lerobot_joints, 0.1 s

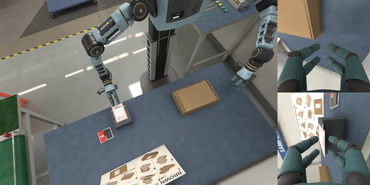R joints 27 75 -122 77 -83 -82 -1, 302 -513 879, 98 3 -20, -20 -1 -98, 21, tips 19 -19 131, 19 19 131, -19 18 131, -19 -19 131. L joints 54 58 -75 99 78 -50 -54, 510 196 956, 26 -39 -88, 6 92 -39, 16, tips 19 16 131, 19 -16 131, -19 -16 131, -19 16 131. Torso joints 833. Base. Camera 684 -427 1811, -39 8 -92, 36 93 -7
{"right_j1.pos": 27.0, "right_j2.pos": 74.5, "right_j3.pos": -121.6, "right_j4.pos": 77.3, "right_j5.pos": -83.4, "right_j6.pos": -82.0, "right_j7.pos": -0.9, "right_grip.pos": 19, "right_thumb_x.pos": 18.7, "right_thumb_y.pos": -18.8, "right_thumb_z.pos": 131.1, "right_index_x.pos": 18.6, "right_index_y.pos": 18.7, "right_index_z.pos": 131.0, "right_middle_x.pos": -18.6, "right_middle_y.pos": 18.5, "right_middle_z.pos": 131.0, "right_ring_x.pos": -18.6, "right_ring_y.pos": -18.5, "right_ring_z.pos": 131.1, "left_j1.pos": 53.7, "left_j2.pos": 58.3, "left_j3.pos": -74.8, "left_j4.pos": 99.2, "left_j5.pos": 78.1, "left_j6.pos": -50.2, "left_j7.pos": -54.0, "left_grip.pos": 14, "left_thumb_x.pos": 18.8, "left_thumb_y.pos": 16.5, "left_thumb_z.pos": 130.9, "left_index_x.pos": 18.6, "left_index_y.pos": -15.8, "left_index_z.pos": 130.8, "left_middle_x.pos": -18.6, "left_middle_y.pos": -16.2, "left_middle_z.pos": 131.2, "left_ring_x.pos": -18.6, "left_ring_y.pos": 15.8, "left_ring_z.pos": 130.8, "t1.pos": 832.7, "forward.pos": 0.0, "left.pos": 0.0, "turn_left.pos": 0.0}

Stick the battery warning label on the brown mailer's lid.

{"right_j1.pos": 28.3, "right_j2.pos": 74.6, "right_j3.pos": -120.6, "right_j4.pos": 77.4, "right_j5.pos": -83.6, "right_j6.pos": -79.8, "right_j7.pos": -1.1, "right_grip.pos": 19, "right_thumb_x.pos": 18.7, "right_thumb_y.pos": -19.0, "right_thumb_z.pos": 131.1, "right_index_x.pos": 18.6, "right_index_y.pos": 18.7, "right_index_z.pos": 130.7, "right_middle_x.pos": -18.6, "right_middle_y.pos": 18.4, "right_middle_z.pos": 130.7, "right_ring_x.pos": -18.6, "right_ring_y.pos": -18.5, "right_ring_z.pos": 130.8, "left_j1.pos": 53.7, "left_j2.pos": 58.3, "left_j3.pos": -74.8, "left_j4.pos": 99.3, "left_j5.pos": 78.0, "left_j6.pos": -50.2, "left_j7.pos": -54.0, "left_grip.pos": 14, "left_thumb_x.pos": 18.8, "left_thumb_y.pos": 16.9, "left_thumb_z.pos": 131.0, "left_index_x.pos": 18.6, "left_index_y.pos": -15.8, "left_index_z.pos": 130.8, "left_middle_x.pos": -18.6, "left_middle_y.pos": -16.0, "left_middle_z.pos": 130.9, "left_ring_x.pos": -18.6, "left_ring_y.pos": 15.1, "left_ring_z.pos": 130.6, "t1.pos": 832.7, "forward.pos": 0.0, "left.pos": 0.0, "turn_left.pos": 0.0}
